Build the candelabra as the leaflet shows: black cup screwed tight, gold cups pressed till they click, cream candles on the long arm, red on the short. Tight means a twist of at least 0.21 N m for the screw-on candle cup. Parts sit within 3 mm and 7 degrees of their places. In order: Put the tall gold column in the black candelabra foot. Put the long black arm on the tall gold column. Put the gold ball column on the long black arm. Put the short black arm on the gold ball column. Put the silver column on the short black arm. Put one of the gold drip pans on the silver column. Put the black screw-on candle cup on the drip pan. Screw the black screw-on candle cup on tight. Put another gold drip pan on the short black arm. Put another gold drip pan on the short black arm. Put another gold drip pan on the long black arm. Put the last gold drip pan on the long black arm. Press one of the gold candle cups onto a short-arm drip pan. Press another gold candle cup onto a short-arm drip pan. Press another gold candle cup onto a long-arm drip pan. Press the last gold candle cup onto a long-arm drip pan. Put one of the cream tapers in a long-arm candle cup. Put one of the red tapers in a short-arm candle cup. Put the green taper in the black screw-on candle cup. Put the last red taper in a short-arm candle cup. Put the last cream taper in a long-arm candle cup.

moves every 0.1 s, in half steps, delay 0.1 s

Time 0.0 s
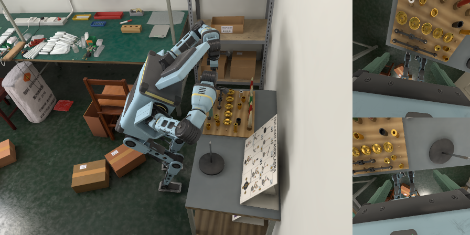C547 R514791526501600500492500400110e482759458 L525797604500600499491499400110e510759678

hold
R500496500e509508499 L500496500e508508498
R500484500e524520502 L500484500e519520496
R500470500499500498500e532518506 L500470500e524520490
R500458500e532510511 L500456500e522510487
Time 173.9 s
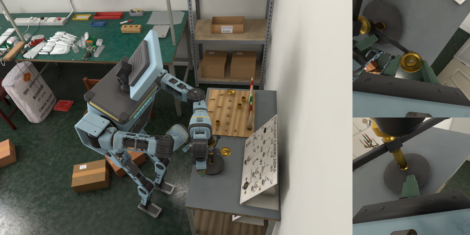C547 R498854483560554440429501430000e451779455 L494825445500600499499499400055e494770523

hold
hold
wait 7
L502502500
hold
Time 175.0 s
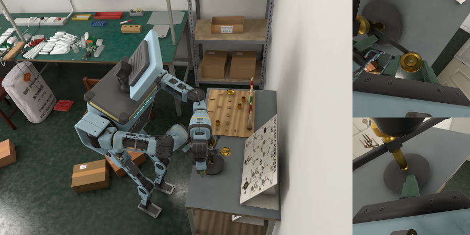C547 R498854483560554440429501430000e451779455 L494826445500600499499499400055e494771523

L502506502
L502510502
L502512500
L500510498
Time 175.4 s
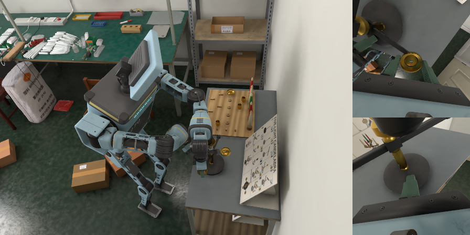C547 R498854483560554440429501430000e451779455 L495827446500600499499499400055e494771523

L500510498
L500510500
L500510500
L500510500
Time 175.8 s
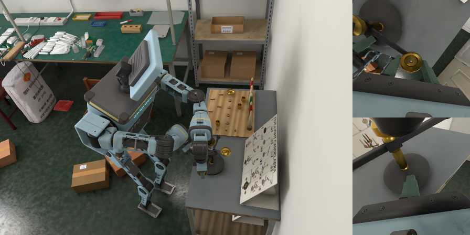C547 R498854483560554440429501430000e451779455 L495829445500600499499499400055e494772523

L500510500
L500510500
hold
hold
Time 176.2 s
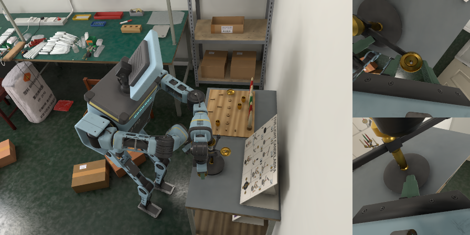C547 R498854483560554440429501430000e451779455 L495831445500600499499499400055e493773523

hold
hold
hold
hold
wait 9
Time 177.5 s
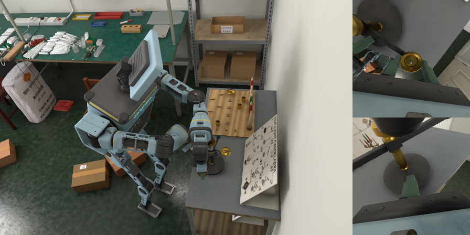C547 R498854483560554440429501430000e451779455 L495831446500600499499499400055e493773523

hold
hold
hold
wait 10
L500502500500500500517
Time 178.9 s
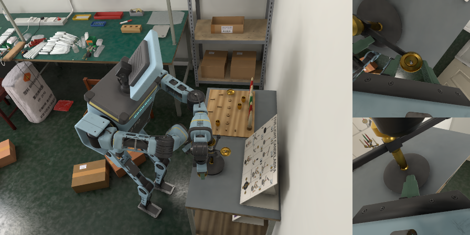C547 R498854483560554440429501430000e451779455 L495831446500600499499499400055e493773523

hold
hold
hold
L502496500
L502486500
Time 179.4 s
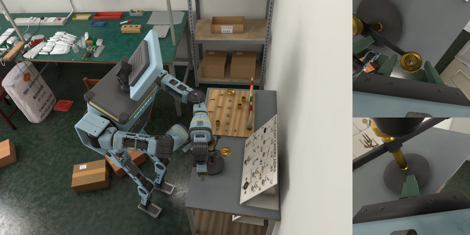C547 R498854483560554440429501430000e451779455 L495832446500600499499499400072e493774523

L500470500
L500452502
L503436508
L505420521500498500500
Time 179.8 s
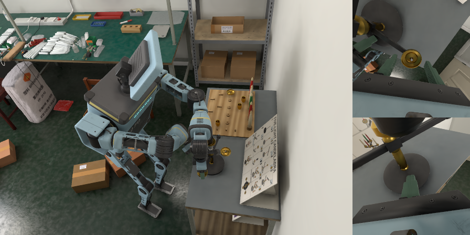C547 R498854483560554440429501430000e451779455 L495825446500600499499499400072e494770523

L508406533
L508404547500498500500
L512410558
L517418567502498502500
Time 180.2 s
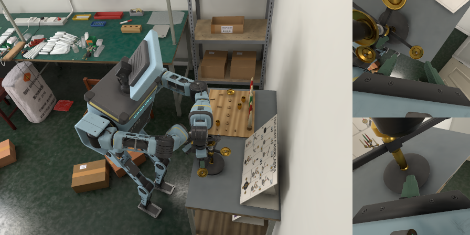C547 R498854483560554440429501430000e451779455 L496806453500600499500499400072e499761530

L520430575502496502500
L523448586e535468582
L526462592500498500500e532460589
L531482599e531476599
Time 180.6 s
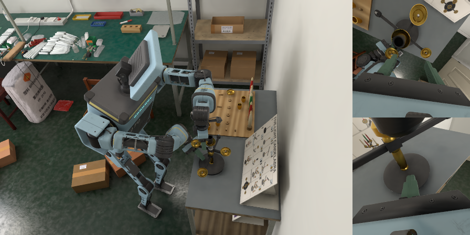C547 R498854483560554440429502430000e451779455 L500791469500600499502499400072e507753545

L532498603502496500500e528496605
L534514604
L535520602502496500500
L535528600
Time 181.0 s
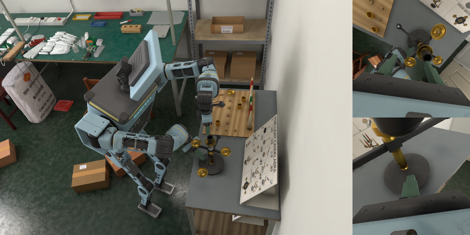C547 R498854483560554440429501430000e451779455 L506790491500600499504499400072e513751567

L533532597500498500500
L533536597500496500500
L535540598
L535542596502496500500e483520595
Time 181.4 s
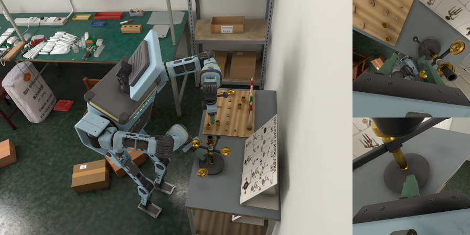C547 R498854483560554440429501430000e451779455 L514796513500600499507499400072e514756589

L533542595e478520590
L534540593500496500500e472522587
L535542596e466522584
L535542596500498500500e460514583
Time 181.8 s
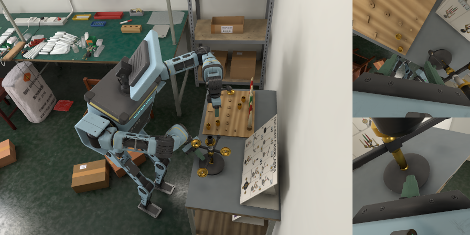C547 R498854483560554440429501430000e451779455 L520804531500600499509499400072e509761609

L535544596500496500500
L536542594
L536542594502496500500
L537540596
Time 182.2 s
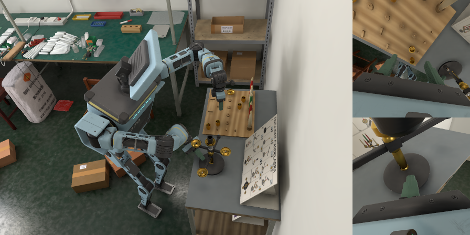C547 R498854483560554440429501430000e451779455 L529815554500600499511498401072e500765626

L537538596500498500500
L535538596500496500500
L537538596
L537538596
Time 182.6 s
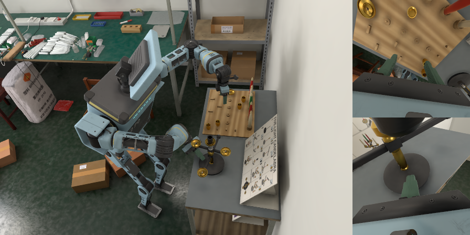C547 R498854483560554440429501430000e451779455 L537823575500600499514499401072e491767637

L537536596500498500500
L537536596500496500500
L537536596
L536538594500498498500
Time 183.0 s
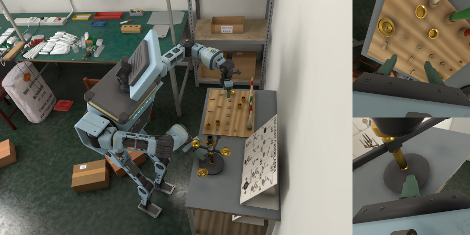C547 R498854483560554440429501430000e451779455 L545831596500600498516498401072e484767643

L534536591
L530534577
L524530558502498500500
L513524534
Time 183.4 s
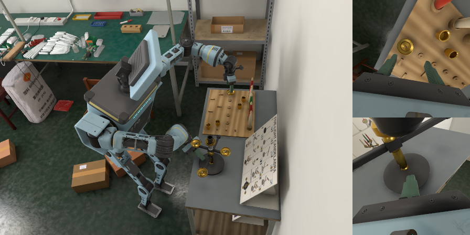C547 R498854483560554440429501430000e451779455 L552839615501600498517498401072e482768645

L506516515
L501508504
hold
hold
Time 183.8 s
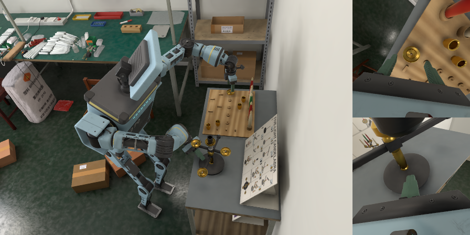C547 R498854483560554440429501430000e451779455 L554843620501600499517499402072e483769644

hold
hold
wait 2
L502508498
L502520498
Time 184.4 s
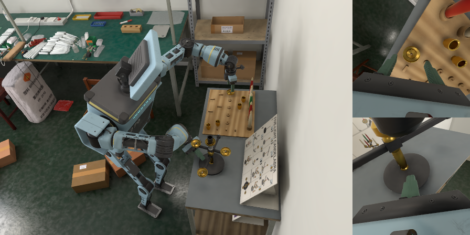C547 R498854483560554440429501430000e451779455 L554843620501600499518499402072e483769644

L500534498
L500540498
L500538498
L500532500498500500500
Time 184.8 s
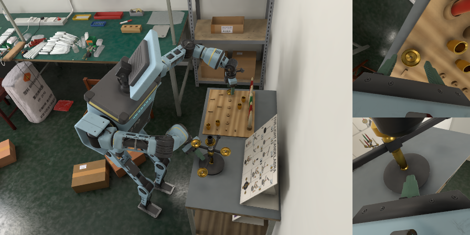C547 R498854483560554440429501430000e451779455 L555849619501600499518499402072e485770643

L500526500
L502518500
L500508500
L500504500
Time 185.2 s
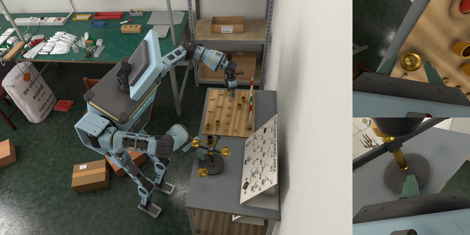C547 R498854483560554440429501430000e451779455 L555855619501600498518498402072e486772642

hold
hold
hold
hold
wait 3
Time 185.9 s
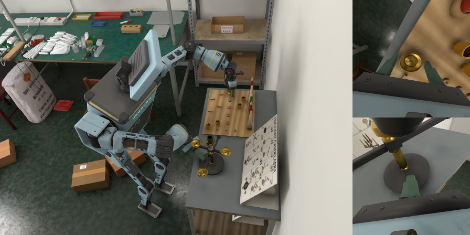C547 R498854483560554440429501430000e451779455 L555855619501600498518498402072e486772642

hold
hold
hold
hold
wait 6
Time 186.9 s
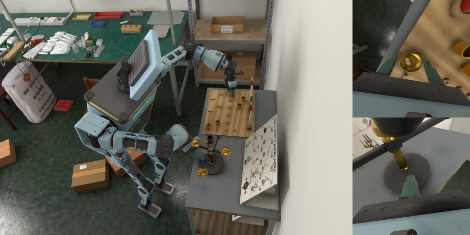C547 R498854483560554440429501430000e451779455 L555855619501600498518498402072e486772642

hold
hold
hold
hold
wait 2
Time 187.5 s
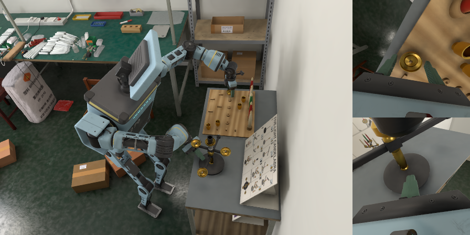C547 R498854483560554440429501430000e451779455 L555855619501600498518498402072e486772642

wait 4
L500500500500500500470
hold
hold
hold
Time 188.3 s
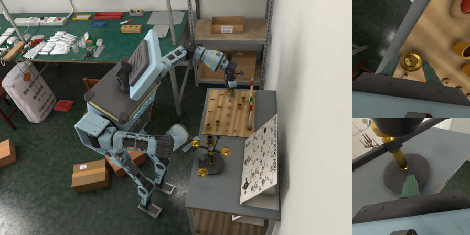C547 R498854483560554440429501430000e451779455 L555855619501600498518498402056e486772642

hold
hold
L500494498
L500482498
L500476498
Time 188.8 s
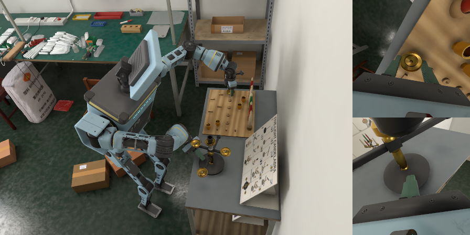C547 R498854483560554440429501430000e451779455 L555855619501600498518498402053e486772642

L499478494
L496480485
L492480469
L487478448
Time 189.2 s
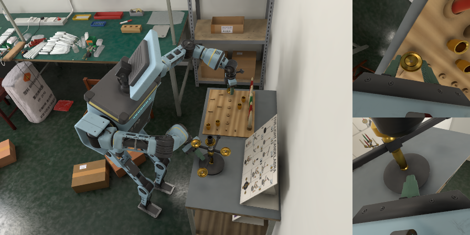C547 R498854483560554440429501430000e451779455 L554850618501600498518498402053e484770643

L480474425500502500500
L476472410
L475472404500502500500e520496485
L473474401500504502500
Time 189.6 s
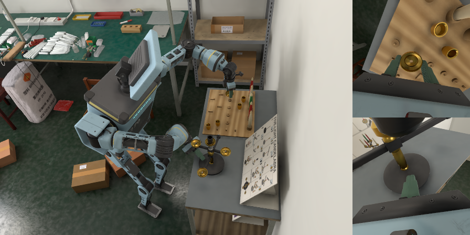C547 R498854483560554440429501430000e451779455 L551845605501600498517498401053e485770642

L473472401
L473474401
L473476401500502500500
L473476401500504500500
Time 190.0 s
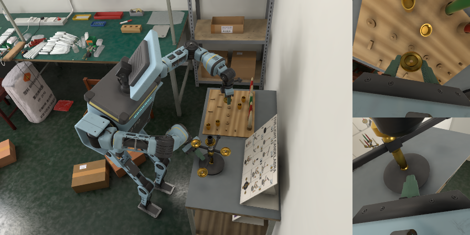C547 R498854483560554440429501430000e451779455 L544838581500600499515498401053e491770637

L475478404
L475478402498504500500e539496451
L473478401
L471478401500502500500
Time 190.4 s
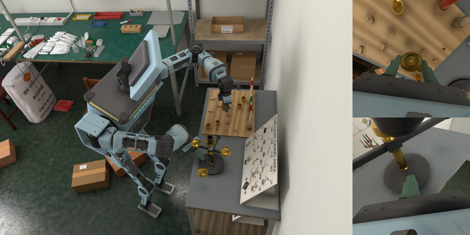C547 R498854483560554440429501430000e451779455 L538833560500600499512498401053e499770628

L469480401500502502500
L471480399500504502500
L473480401
L471482401500502500500e531492419
